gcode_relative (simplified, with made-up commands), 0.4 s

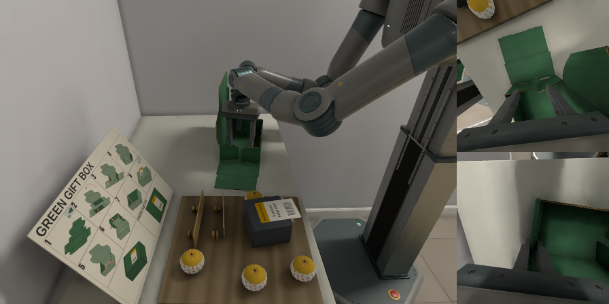R 581 -258 42, 13 -1 -99, 16 99 1, 16. L 582 -50 86, -1 0 -100, 96 -27 -1, 71. Base. Camera 635 897 689, 0 -83 -56, -100 1 -1

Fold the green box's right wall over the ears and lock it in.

T1 G91 G1 X0.0 Y0.0 Z0.0 A0.0 B0.0 C0.0 S8.9
T2 G91 G1 X0.0 Y0.0 Z0.0 A0.0 B0.0 C0.0 S71.4
